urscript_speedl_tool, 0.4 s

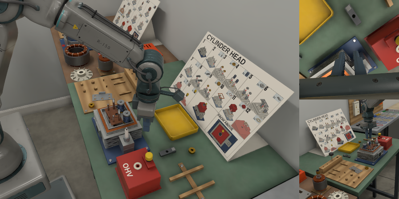R 20 545 497, 1 100 0, -14 0 -99, 17. Base. Camera 1454, 3 66 75, 100 -5 0

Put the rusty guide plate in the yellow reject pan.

speedl(in_tool([-0.097, -0.018, -0.070, 0.01, 0.00, 0.69]), a=5)
rq_move(216)
set_base([0.000, 0.000, 0.000])
